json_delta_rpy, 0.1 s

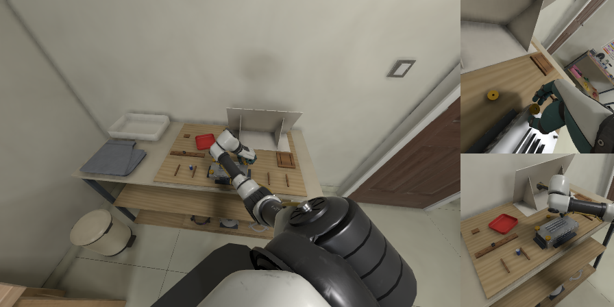R 435 -472 79, 0 -1 -100, -44 -90 1, 31, tips 15 24 124, 23 70 126, 6 70 125, -10 40 66, -22 39 59. Base. Head -39 45. Camera 59 -55 719, 54 -44 -72, -63 -78 0

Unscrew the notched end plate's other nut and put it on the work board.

{"arm": {"position": {"x": -0.8, "y": -0.1, "z": 0.8}}}
